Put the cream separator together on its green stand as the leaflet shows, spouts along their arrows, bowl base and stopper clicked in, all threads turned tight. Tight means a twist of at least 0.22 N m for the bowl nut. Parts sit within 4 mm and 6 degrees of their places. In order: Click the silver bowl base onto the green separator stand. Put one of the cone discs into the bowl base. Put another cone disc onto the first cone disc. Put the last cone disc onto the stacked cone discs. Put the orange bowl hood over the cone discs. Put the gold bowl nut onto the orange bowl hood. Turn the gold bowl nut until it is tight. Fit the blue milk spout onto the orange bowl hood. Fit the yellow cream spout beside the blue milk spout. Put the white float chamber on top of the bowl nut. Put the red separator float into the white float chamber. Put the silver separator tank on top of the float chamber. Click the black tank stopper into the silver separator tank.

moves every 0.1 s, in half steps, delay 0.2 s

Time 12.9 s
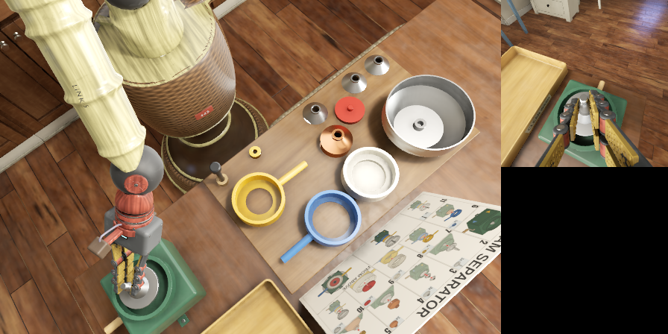C569 R420682254471574440410500543017e431550360

R502502499
R502504499501500498500
R504506501
R504510501
R504512499
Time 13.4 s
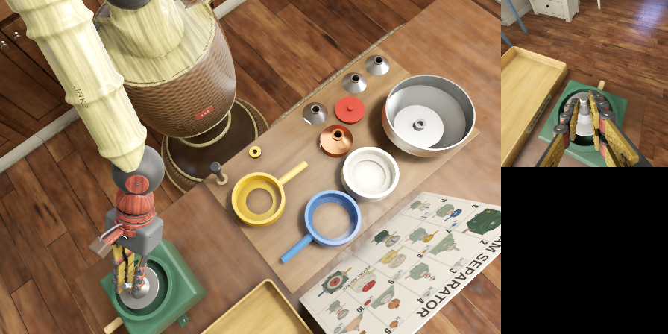C569 R420683254471574440410500543017e431550360

R504514499
R504512499
R504512499
R504510499
R502510499
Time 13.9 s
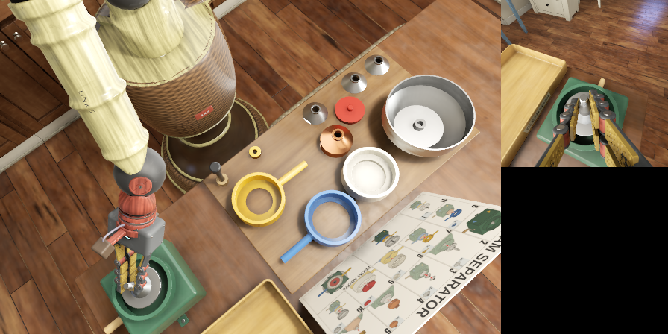C569 R420686254471575440410500543017e431551359

R502510499
R504510499
R504508499
hold
hold
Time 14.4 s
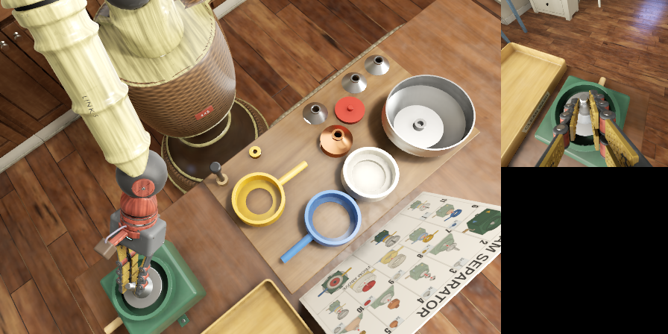C569 R420688254471575440410501544017e431553357

hold
R504508499
R504514499
R504520499
R504524499
R504532499
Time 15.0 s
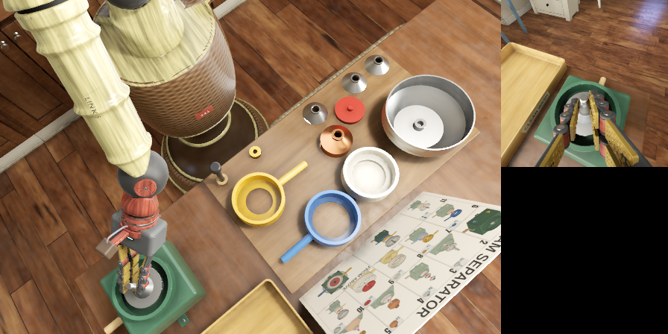C569 R420689254471574439410501544017e431553357

R505536497
R505536497504498499500
hold
hold
R505524497
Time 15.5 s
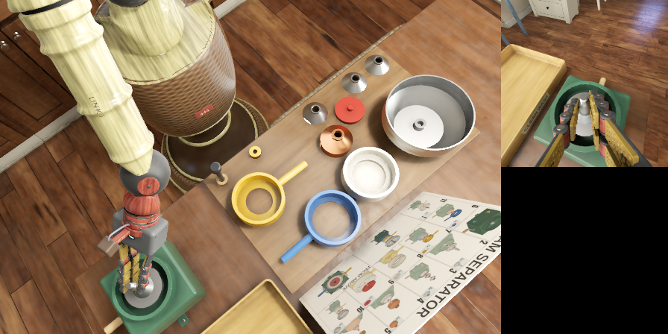C569 R420689254471573438410501544017e432554355

R505512497
R505500497
R505492497
R505490497
hold
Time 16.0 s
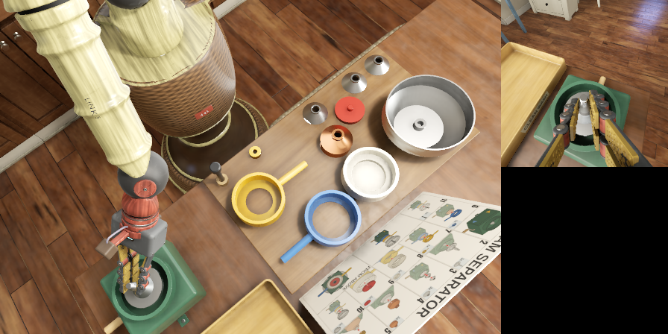C569 R420689254471575440410501544017e432554356

hold
R503498503500500500500
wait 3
R503500503500500500523
hold
hold
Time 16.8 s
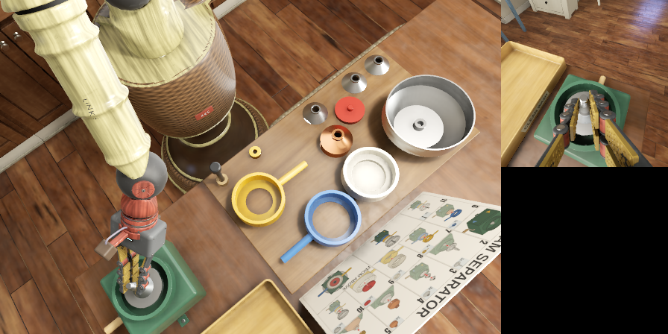C569 R420689254471575441410501544017e431553357

hold
hold
hold
R505504497
R506486500499498502500
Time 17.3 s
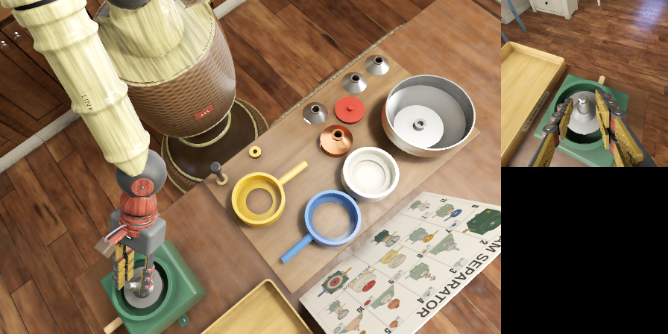C569 R420688255472575440410501544040e431553357

R510464501
R529460523502494499500
R552472552507490498500
R572492578511486497500
R584506592513484497500
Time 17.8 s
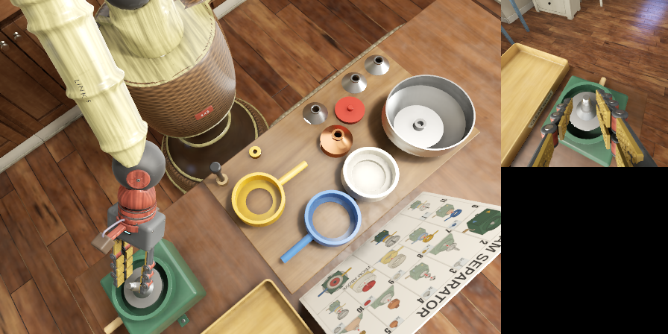C569 R423682257474576440409501541040e431549362

R591520600515482498500
R591526600515482498500
R591528600515482498500
R589528599517482499500
R590528602518482497500
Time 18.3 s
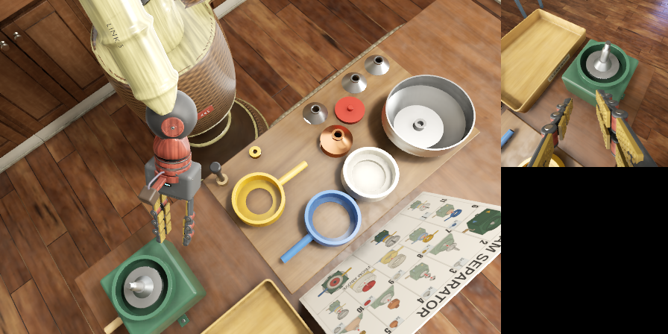C569 R444684281483582445404499528040e435543375

R591528600518482497500
R588530601516482496500
R589530599515482498500
R588530601517482498500
R591530600518482497500
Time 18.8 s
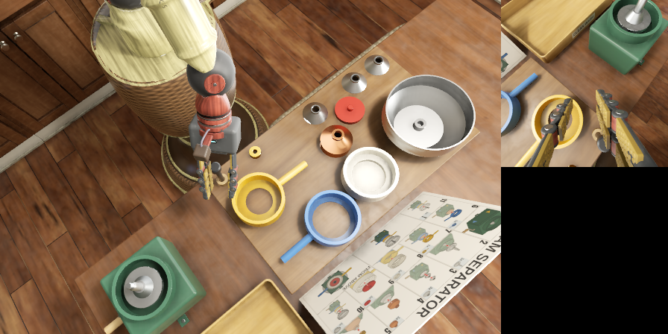C569 R465689307492588454401498513040e441541383

R589532599518482497500
R589534599515482498500
R587538599517482499500
R586542601517482499500
R587544599517482498500
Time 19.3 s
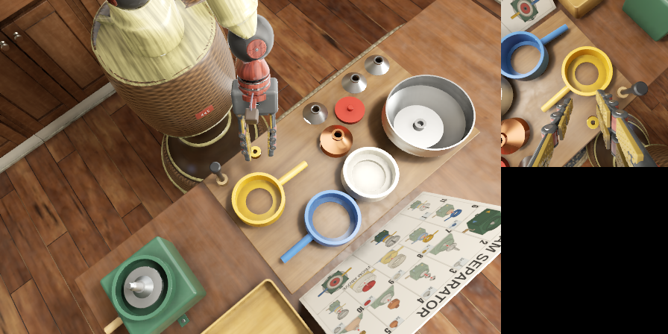C569 R487695333499593463400498498040e450541389

R585544596516482500500
R585548596516482500500
R584550594515482500500
R575548587515484500500
R566542575513486499500
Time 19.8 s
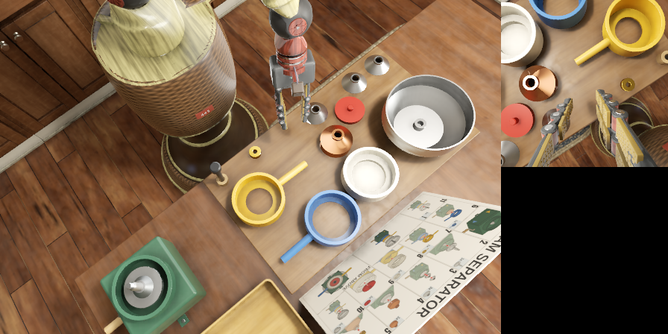C569 R508706358503597475402499483040e466546393

R551534556511490499500
R535526537508494500500
R519518520506496500500
hold
hold
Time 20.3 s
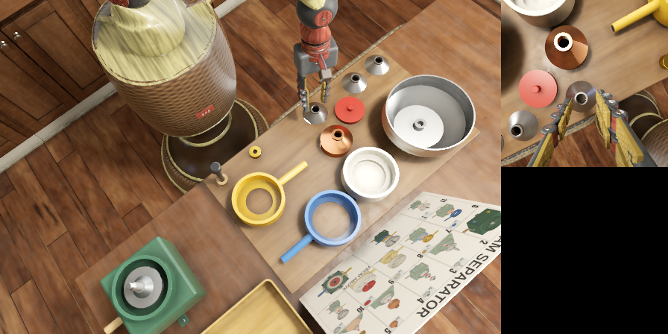C569 R520713373504598483403499474040e479552397

hold
hold
R507514498
R509526496499500502500
R509536496
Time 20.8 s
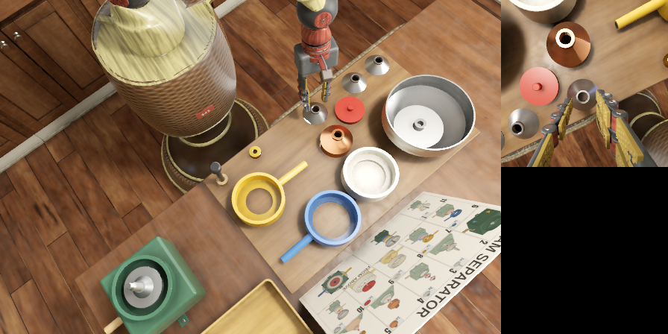C569 R521714374505599484404500473040e480553397

R509538498
R504534499
R504526499
R502516499
R502508499
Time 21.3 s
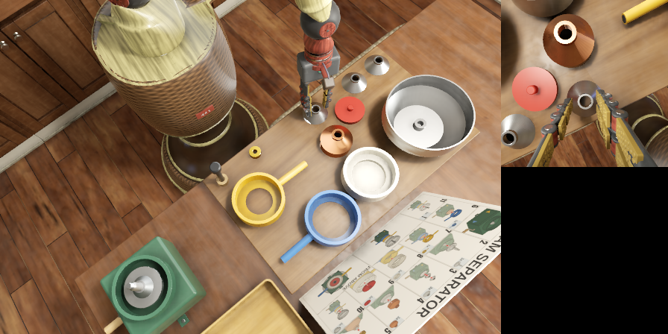C569 R522722373504599484404499473040e486558395

hold
hold
hold
R504502499500500500477
hold
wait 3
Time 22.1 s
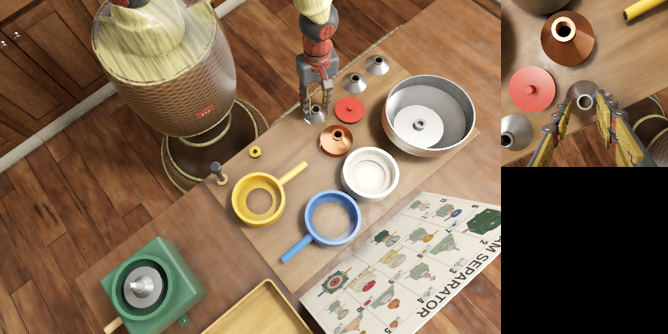C569 R522723373504599484404500473040e487559395

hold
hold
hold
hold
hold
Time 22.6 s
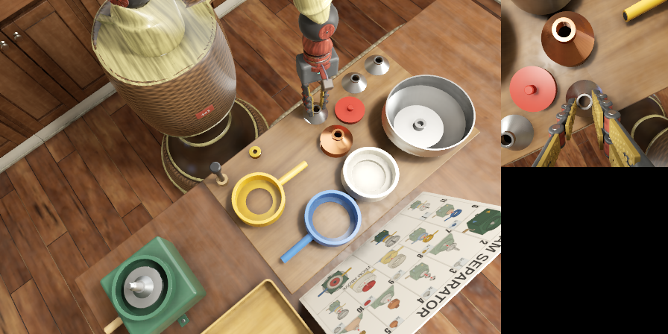C569 R522723373505599484404500473026e487559395

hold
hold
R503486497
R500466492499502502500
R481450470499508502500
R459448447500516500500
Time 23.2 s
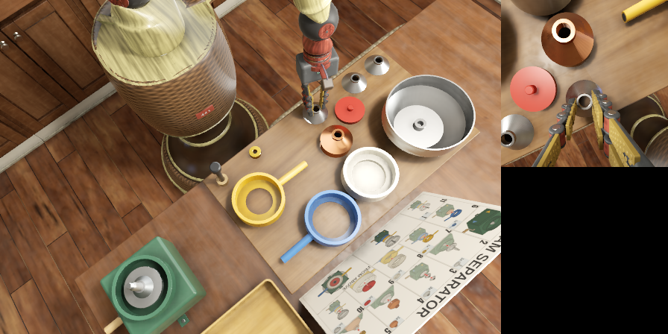C569 R522721373504599484404500473025e486559395

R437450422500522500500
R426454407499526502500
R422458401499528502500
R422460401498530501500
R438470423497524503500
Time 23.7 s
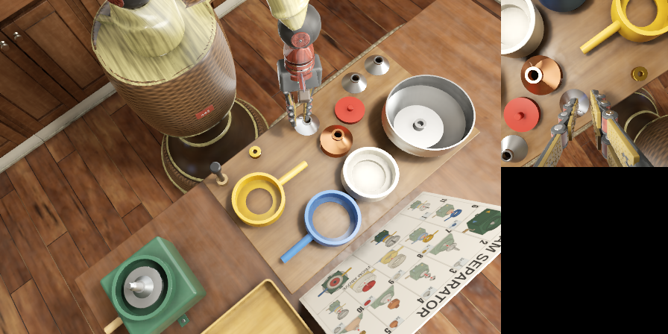C569 R507708356502599484401500490018e471549390

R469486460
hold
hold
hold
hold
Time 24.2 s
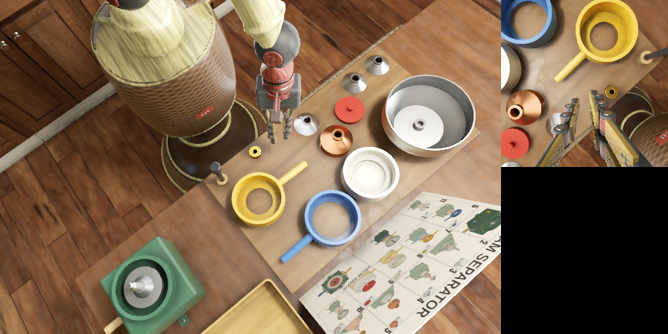C569 R497702344499599483400500502017e460545385

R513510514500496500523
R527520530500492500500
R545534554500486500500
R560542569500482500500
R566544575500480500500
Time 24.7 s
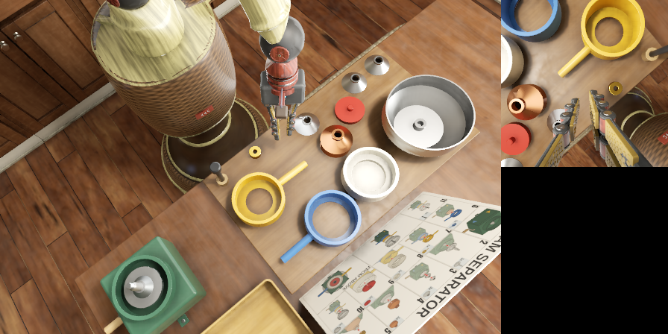C569 R500704348500598482400499499018e462546386

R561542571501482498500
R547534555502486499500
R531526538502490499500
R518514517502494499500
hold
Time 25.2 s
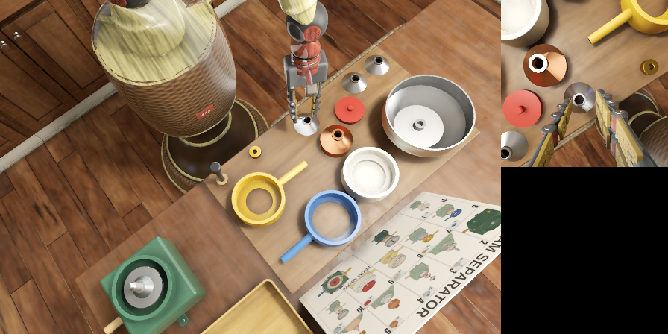C569 R514713365502598482401499484040e476552392

hold
hold
hold
R507514496
R508524492
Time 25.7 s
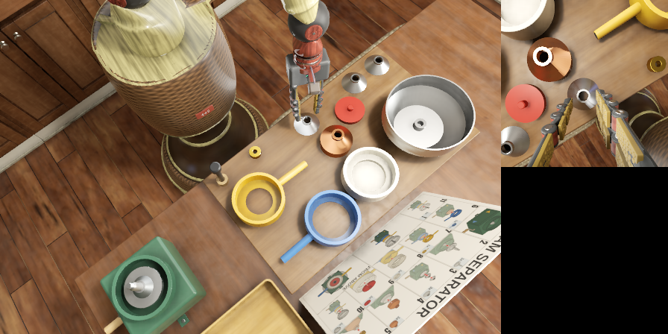C569 R515714366503598483402500482040e477553393

R507534491
R504534493
R503532497
R504526499
hold
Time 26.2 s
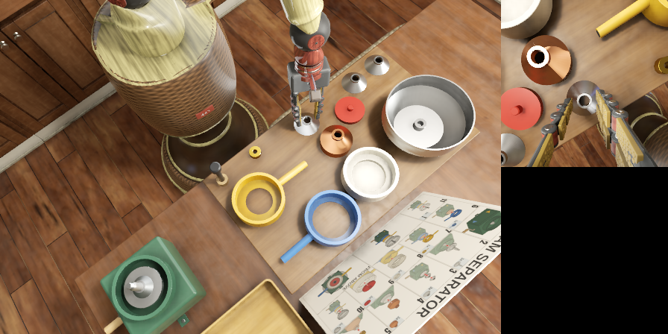C569 R515721365503599483402500482040e481557391

R504506499
R505502497
hold
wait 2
R504502499500500500477
hold
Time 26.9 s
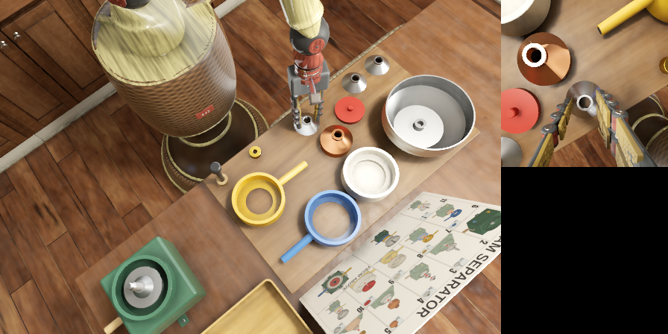C569 R515723365503599483402500482040e484559390

hold
hold
hold
hold
hold
hold
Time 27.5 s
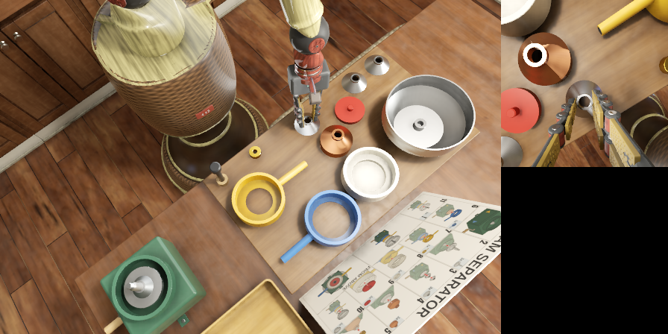C569 R516723365503598483402500482026e483559390

hold
hold
R502484499
R498464493500502500500
R479448469500508500500
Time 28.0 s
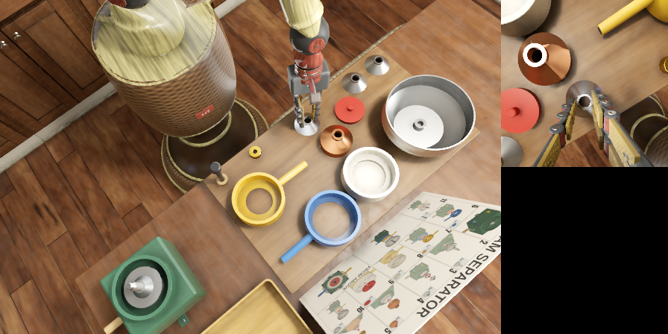C569 R516723365503599483402500482025e483559390

R453448443501516502500
R436448418502524501500
R425450404499528502500
R420452401498528501500
R418452400497528503500
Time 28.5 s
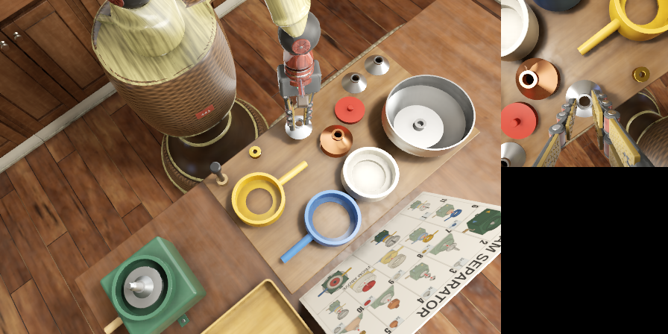C569 R507711355502599484400501492025e471550387

R418452400497528503500
R418454398499530504500
R418456398499530502500
R418456398499530502500
R418456398497530503500
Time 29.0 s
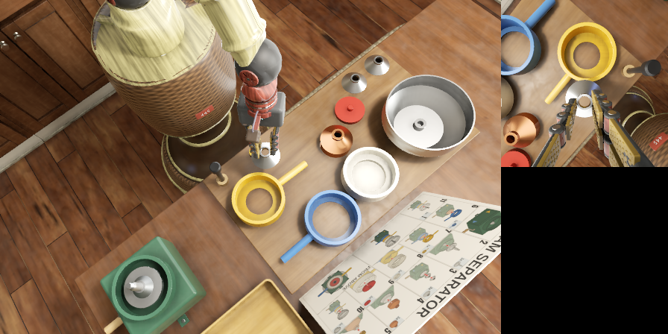C569 R486698330498599484401501517025e452543381

R419456396497530503500
R419458396497528503500
R417458396499528504500
R417458396499530504500
R417458394497530503500
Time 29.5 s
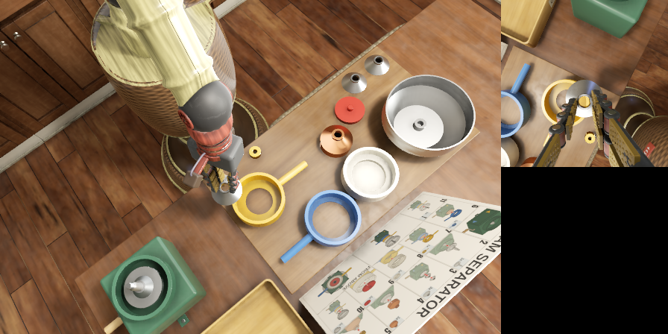C569 R464686304494599485409501541025e439541376

R417460394497530503500
R417462396499530502500
R417464394499530502500
R417470394497530503500
R422480401497528503500
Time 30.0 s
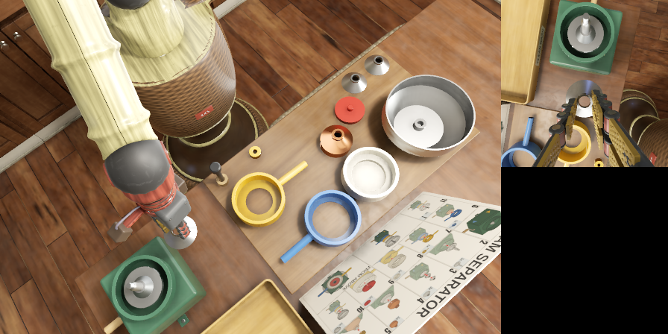C569 R442675278490599488422500563025e432544367

R432490415499524502500
R451500437499518502500
R469506456497512503500
R487508478497506503500
hold
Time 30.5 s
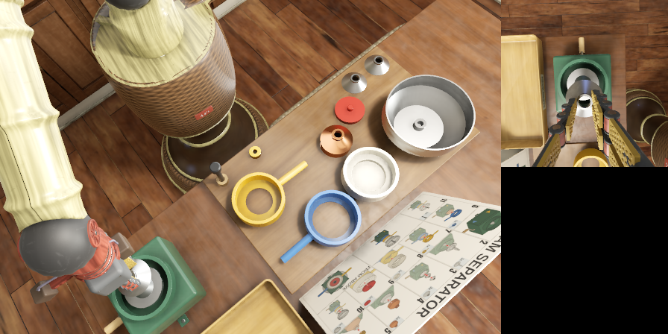C569 R423670255487599491438499578025e426550354

R504502499
hold
hold
R503518497502500499500
R503530497503500497500
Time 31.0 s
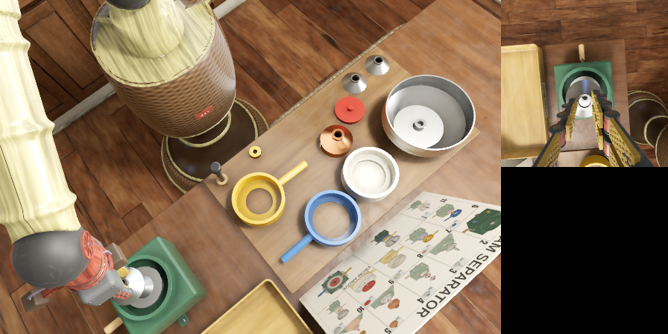C569 R420671253486598489440500580025e425551352

R502544499
R502548499
R503552503
R504550501
R504550501
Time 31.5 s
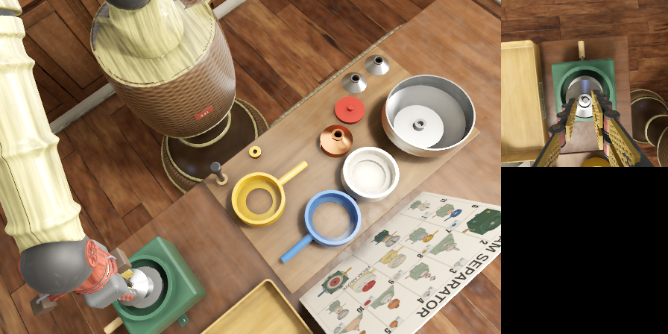C569 R420678252488599491440500580025e425554348

R502546499
R502538499
R504526499
R504520501
R504518501
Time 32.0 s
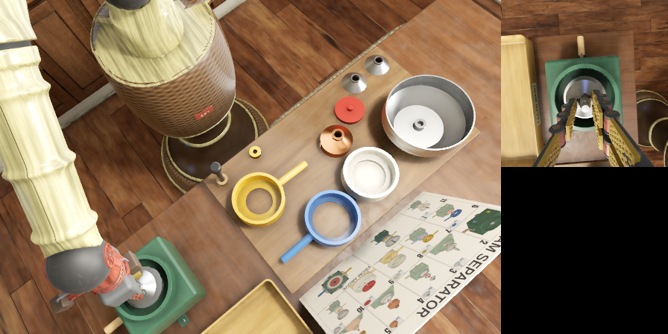C569 R420689252487599491440500580025e425558343

R504514499
hold
hold
R502502499500500500500
hold
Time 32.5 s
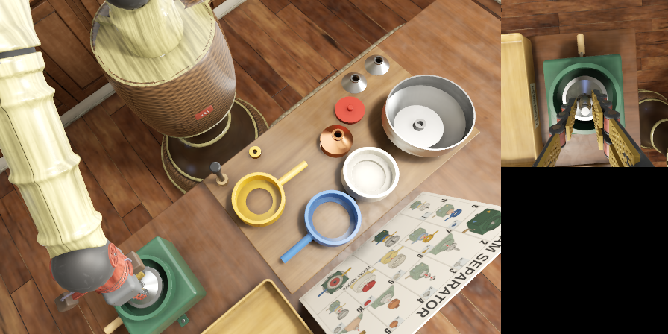C569 R420691252488599491440500580025e426559342

hold
hold
R502502501
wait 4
R504502501500500500515
hold
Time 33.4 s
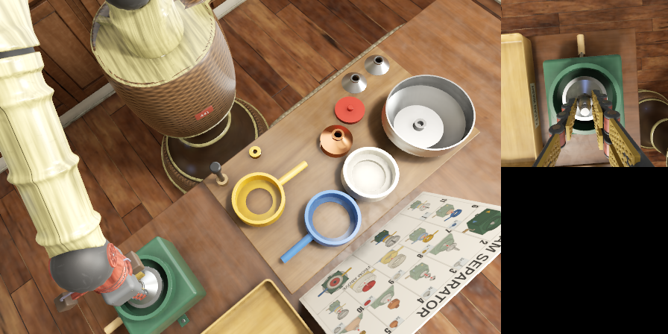C569 R420691253488599491440500580025e425559343

hold
hold
hold
hold
hold
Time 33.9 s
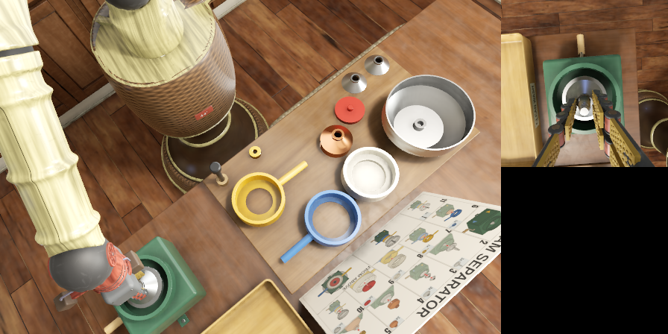C569 R420691253488599490440500580029e425559343

hold
R506496500
R510482503501498502500
R525472522501494502500
R550476551502486501500
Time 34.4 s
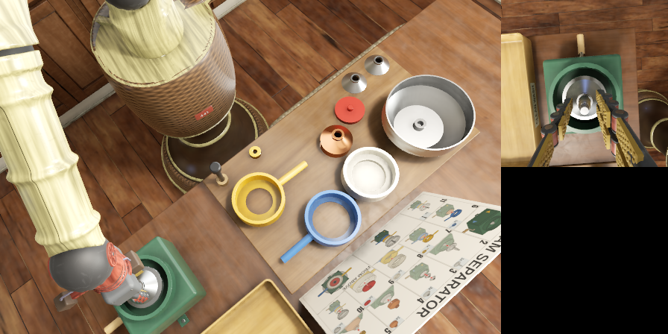C569 R420691253488599490440500580040e425559343

R574490579500478500500
R588504593500474500500
R594514601500472500500
R596520602502470501500
R596524602502470501500
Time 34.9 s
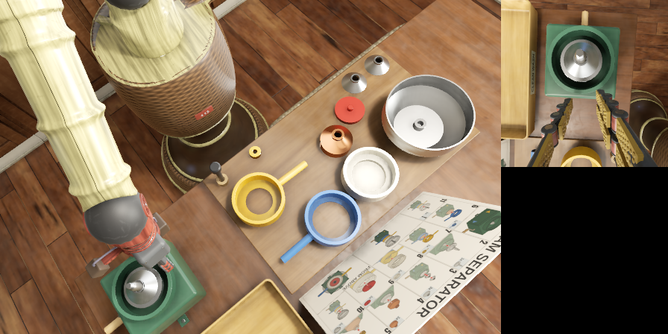C569 R435687269489599488428500569040e430551354

R594526601502470499500
R594526601502470499500
R594526601502470499500
R596526601502470499500
R596526601502472499500
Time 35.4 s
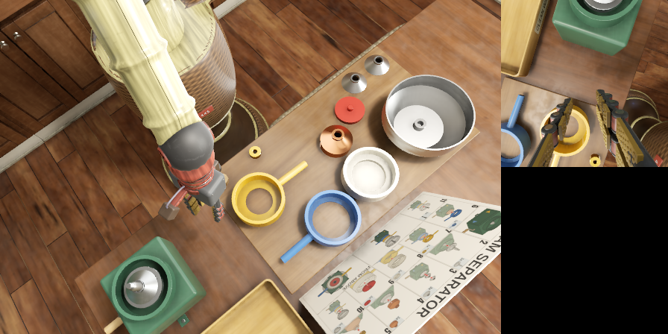C569 R459692295492599485412500548040e439546367

R596526601502472499500
R594528603502470499500
R596528601501470498500
R594528601502470499500
R597526600502470499500
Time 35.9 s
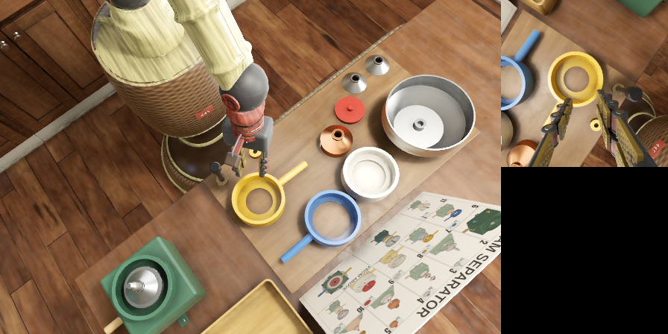C569 R482697321495599483403500524040e449545378

R596526601502470499500
R596528601502470499500
R596528601502470499500
R597528600502470499500
R597526600502472499500
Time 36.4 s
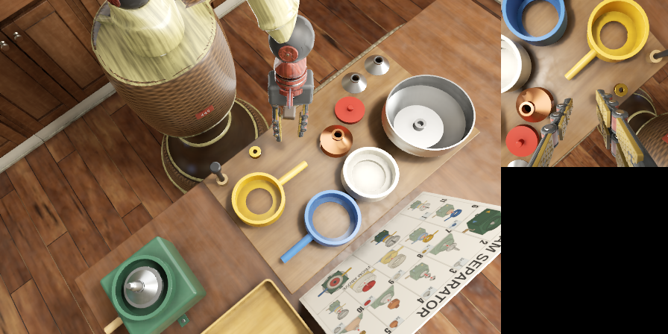C569 R505703347499598482400499499040e462547387

R597528600504472499500e537506537
R597528600504470499500e539508540
R599528600503470497500e538510542
R599528600503470497500
R594524595502472499500
